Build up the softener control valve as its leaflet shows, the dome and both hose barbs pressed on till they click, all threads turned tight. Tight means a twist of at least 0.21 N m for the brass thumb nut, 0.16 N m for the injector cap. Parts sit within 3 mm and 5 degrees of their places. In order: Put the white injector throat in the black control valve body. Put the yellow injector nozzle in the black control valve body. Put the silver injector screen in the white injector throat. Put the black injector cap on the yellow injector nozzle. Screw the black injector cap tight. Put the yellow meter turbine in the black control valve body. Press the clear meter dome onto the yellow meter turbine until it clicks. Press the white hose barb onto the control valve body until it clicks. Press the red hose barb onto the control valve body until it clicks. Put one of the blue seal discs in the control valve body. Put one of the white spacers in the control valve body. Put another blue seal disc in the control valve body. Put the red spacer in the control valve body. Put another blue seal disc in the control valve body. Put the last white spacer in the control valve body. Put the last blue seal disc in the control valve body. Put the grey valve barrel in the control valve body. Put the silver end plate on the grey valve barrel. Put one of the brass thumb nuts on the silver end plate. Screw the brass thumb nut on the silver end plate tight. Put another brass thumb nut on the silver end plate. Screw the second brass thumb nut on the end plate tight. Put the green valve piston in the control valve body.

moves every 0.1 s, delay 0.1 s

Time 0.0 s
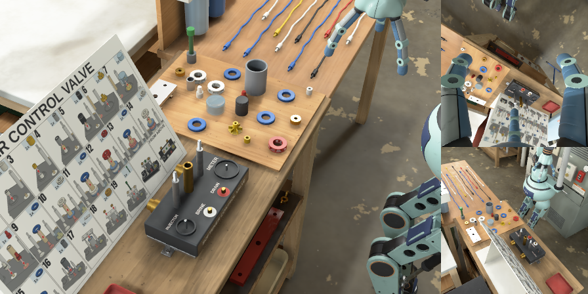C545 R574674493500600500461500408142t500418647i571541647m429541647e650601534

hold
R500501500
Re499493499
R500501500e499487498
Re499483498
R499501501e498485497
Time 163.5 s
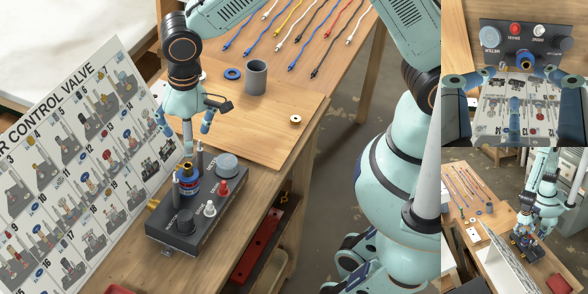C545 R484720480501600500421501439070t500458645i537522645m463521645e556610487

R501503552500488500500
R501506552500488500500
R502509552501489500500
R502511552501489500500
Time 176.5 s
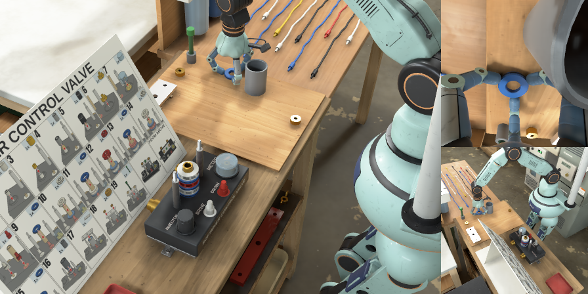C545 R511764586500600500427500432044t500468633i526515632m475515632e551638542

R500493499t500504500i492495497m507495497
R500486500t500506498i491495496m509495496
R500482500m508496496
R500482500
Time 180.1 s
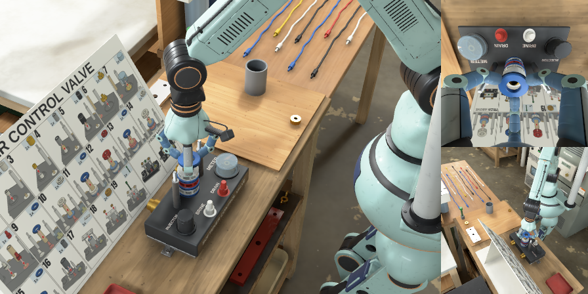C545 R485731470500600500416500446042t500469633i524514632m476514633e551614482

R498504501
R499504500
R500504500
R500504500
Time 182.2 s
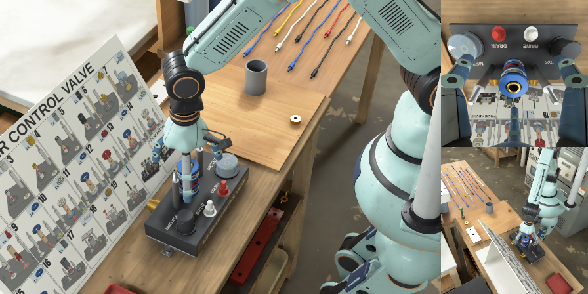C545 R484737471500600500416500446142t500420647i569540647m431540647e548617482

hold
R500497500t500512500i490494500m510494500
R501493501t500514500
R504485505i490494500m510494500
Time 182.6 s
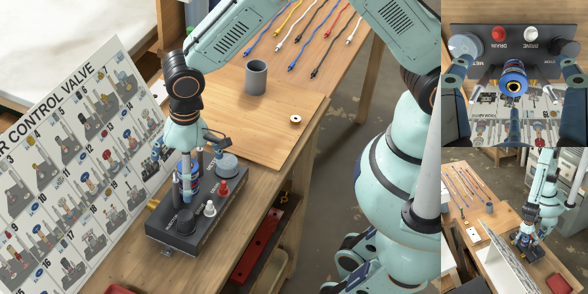C545 R484736471500600500416500445135t500424647i565538647m434538647e548616482

R509479511t500507500i491495500m509495500
R518478522t500505500i491494500m510494500
R525481532t500505500i491494500m510494500
R529486539t500505500i491494500m510495500
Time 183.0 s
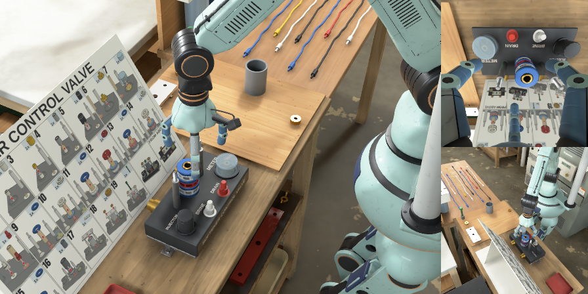C545 R489728478499600500416499446110t500435647i554531647m446531647e555611485

R531489543t500507500i496498500m504498500
R530493545501500499500t500508500i496498500m504498500
R528496546t500508500i497499500
R527498547t500499500i495497500m505497500
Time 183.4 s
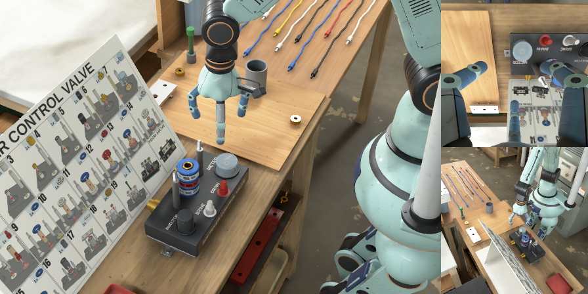C545 R502724497500600500416499446095t500444647i547527647m453527647e567604492

R525500548t500501500i498499500m501499500
R524501550t500502500
R522502550t500502500i497499500m502498500
R520503551t500506500i492495499m508495499
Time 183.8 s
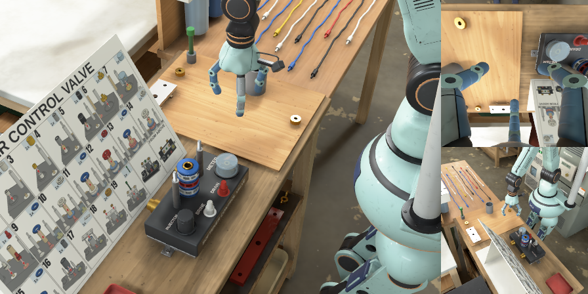C545 R514724520500600499416499445089t500446647i544526647m455526647e574601500

R518505552t500501500i498499500m502499500
R516506553t500501500i503501500m498502500
R514507554
R512509553i504502500
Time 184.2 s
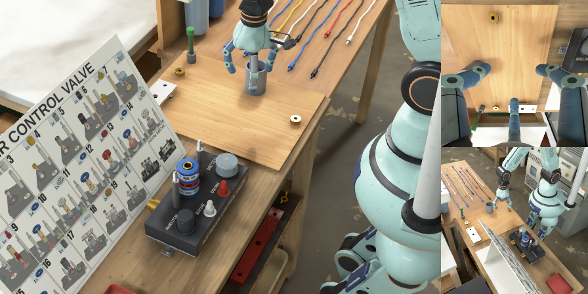C545 R522726543500600499416500445086t500448647i543525647m457525647e574603509

R510511553
R508514552
R507516549
R504517536
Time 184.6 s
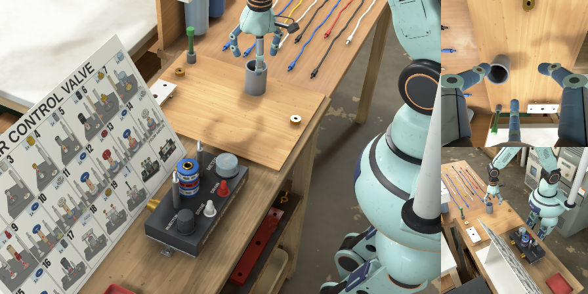C545 R526731565500600499416500445088t500448647i545526647m456526647e570609521

R502516522
R501510510
R500504503
R500501500501500500500
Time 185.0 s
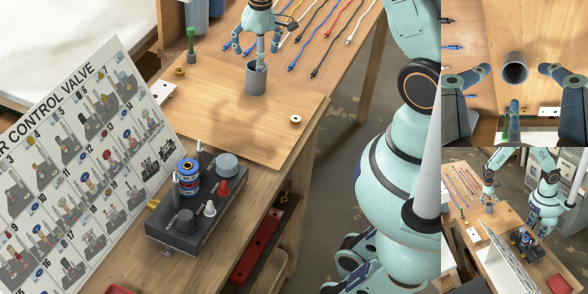C545 R526736571500600500416500446088t500448647i545526647m456526647e568612525

hold
R500502500t500505500i496498500m504497500
R499511499
R499520499t500505500i496498500
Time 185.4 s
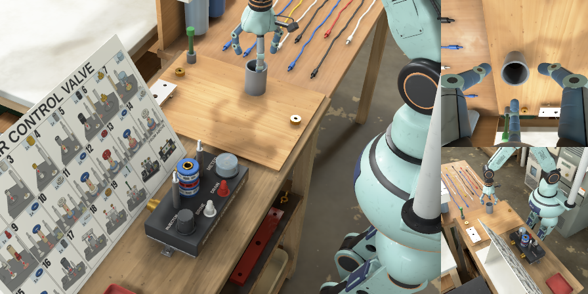C545 R526737571500600501416500446084t500450647i544525647m457525647e568612525

R500524500t500505500i496498500m504498500
R500522500t500505500i496498500m504498500
R500519500t500505500i496497500m504498500
R500517500t500505500i496497500m504497500
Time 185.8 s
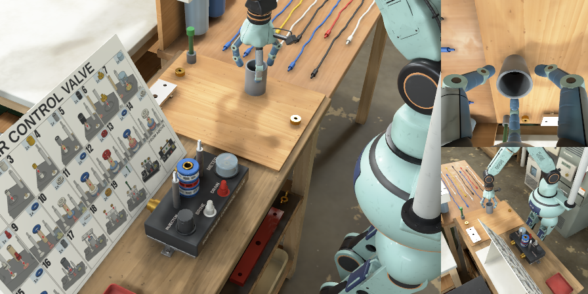C545 R526746571500600500416501445073t500456647i539523647m461522647e564617529

R500514500t500505500i496497500m504497500
R500510500t500505500i495498500m505497500
R500505500t500505500i495498500m505498500
Rt500505500i495498500m505498500
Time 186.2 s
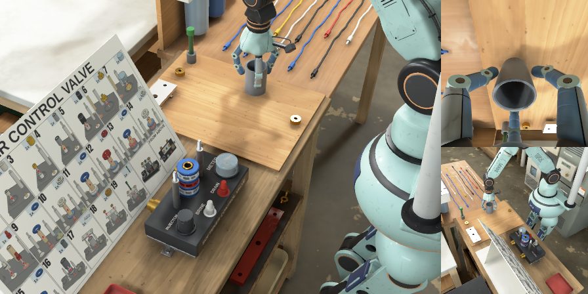C545 R526752571500600500416501445062t500462647i535520647m466519647e562620531

Rt500506500i495497500m505497500
Rt500503500i495497500m505497500
Rt500504499i495497499m504497499
R500497500t500510497i487492496m512493496
R500492500t500517494i480488492m520488492
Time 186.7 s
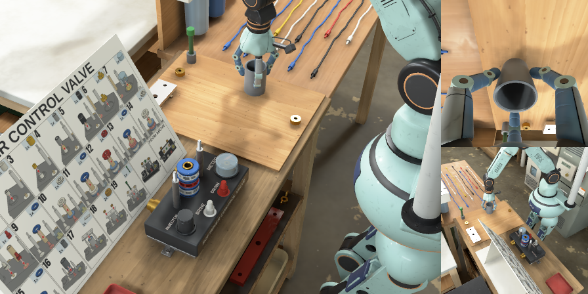C545 R526752571500600500416500445055t500465647i531519647m469518647e561620531

R500486500t500518494i478487491m521488491
R500481498
R497477491
R492474481
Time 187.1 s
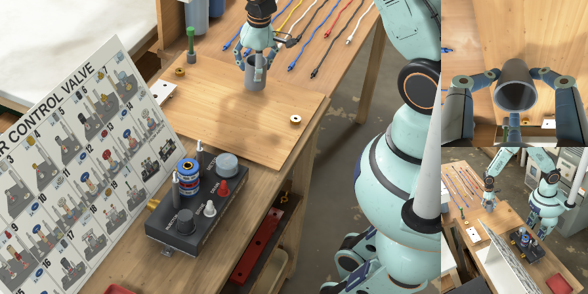C545 R526745570500600501416500446053t500467647i530518647m471517646e565615527

R487473470
R484473462
R483475459
R482477457
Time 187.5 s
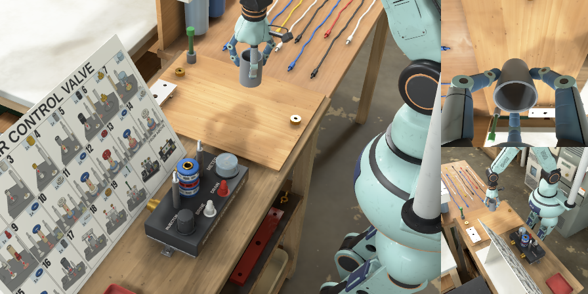C545 R520733556500600501416501446053t500467647i530518647m471517646e568608516

R481478457
R481479456
R481481455
R481482455
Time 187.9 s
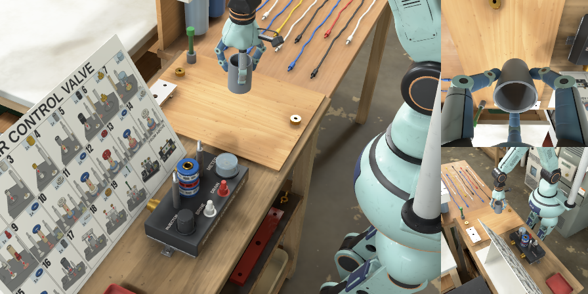C545 R513725540500600501416501446053t500467647i530518647m471517646e570605508

R481483456
R481484455
R480485454
R480486453
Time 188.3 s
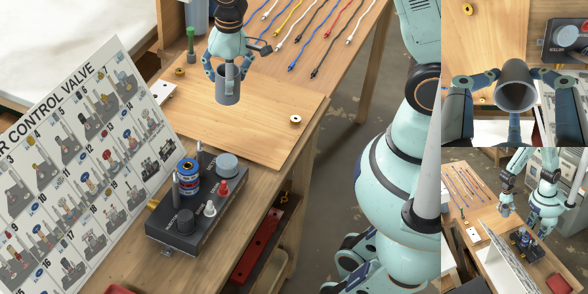C545 R504717518500600501416501446053t500467647i530518647m471517646e571602498

R480487453
R480489454i480486491
R480491454
R480494453
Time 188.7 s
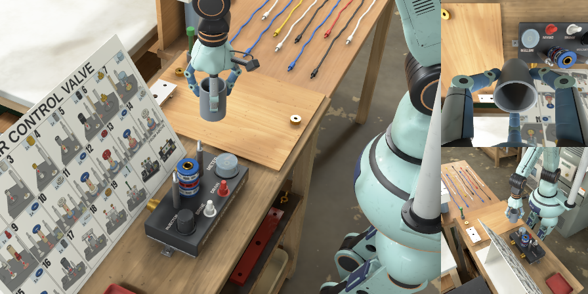C545 R497712500500600501416501446053t500467647i530518647m471517646e569603493

R480499454
R481503456
R484510463
R488515472
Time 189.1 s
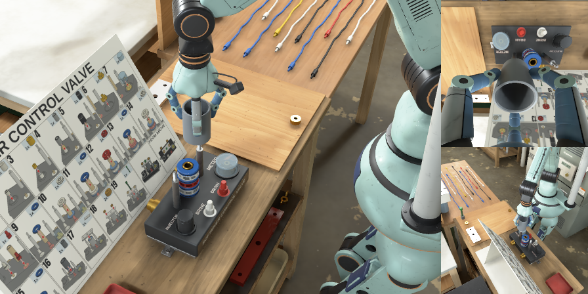C545 R487712478501600501416501446053t500466647i530518646m471517646e561607485

R493518483
R496517491
R499511497
hold
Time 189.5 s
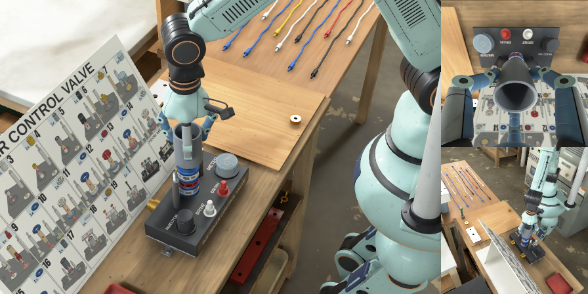C545 R485718471500600501416501446053t500466647i530518646m471517646e557610483

hold
R500500500
hold
R499503501499500501500
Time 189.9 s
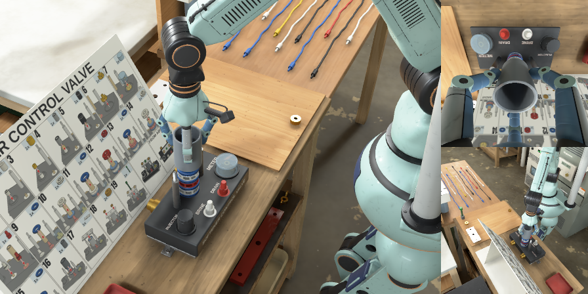C545 R484719471500600501416500446053t500466647i530518646m471517646e557610483

R499506502
R500506501
R500505500
R500506500
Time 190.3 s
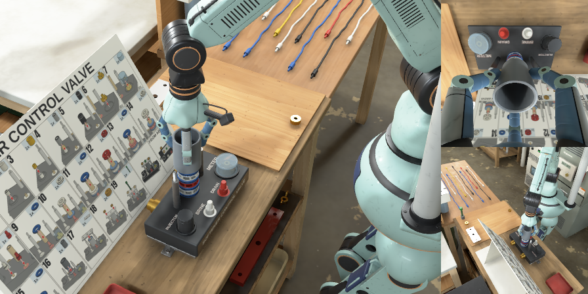C545 R484722471499600500416499446053t500466647i530518646m471517646e556610483

R500506500
R500503500
hold
R500500500
hold
R500502500
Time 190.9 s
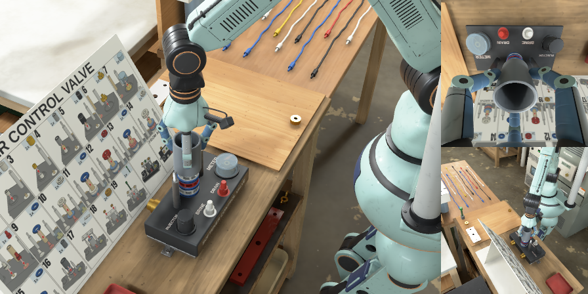C545 R484723471499600500416499446053t500466647i530518646m471517646e555611483

R500511500
R500521500
R500530500
R500534500
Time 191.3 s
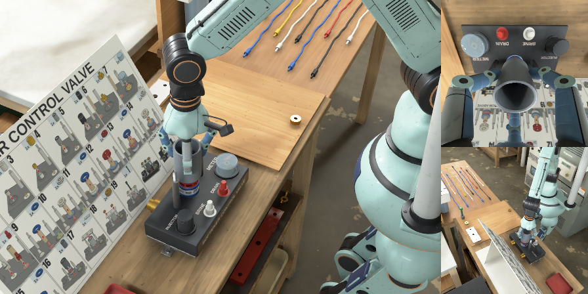C545 R484732471499600500416499446053t500466647i530517646m471517646e551614483

R500531500
R500523500
R500512500
hold
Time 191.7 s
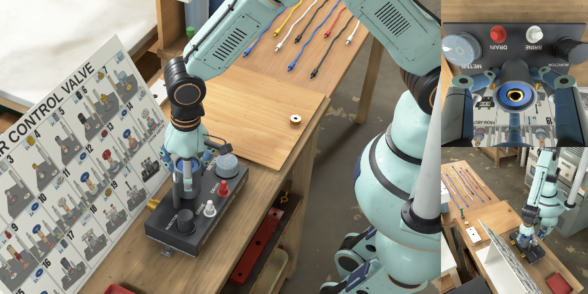C545 R484742471500600500416499446053t500467647i530518646m471517646e546618482

hold
R500500500t500513496i484490494m515490495
R500499500t500504499i494497499m505497499
R500498500t500499500i501500500m499501500
R500496500t500497500i503501500m497502500
R500488500t500495500i504502500m496502500
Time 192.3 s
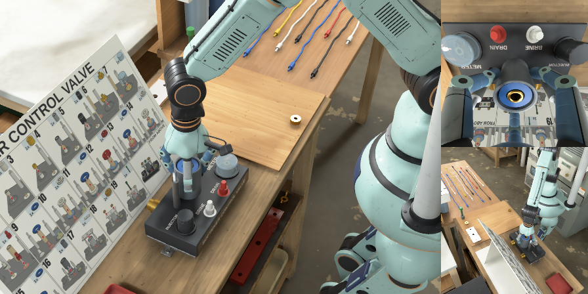C545 R484741471499600500416499446057t500464647i532519647m469519647e546618482

R500480500t500493500i505503500m494503500
R500472500t500495500i503502500m496502500
R501467501
R502468506500501499500
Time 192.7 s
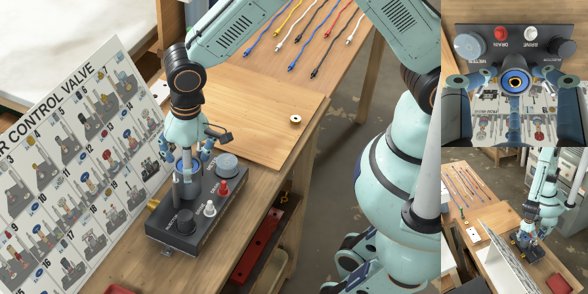C545 R484730471499600500416499446067t500458647i536521647m464521647e552613483

R504473514500503499500
R506480526500507500500
R508487538500510500500
R508494547500513499500
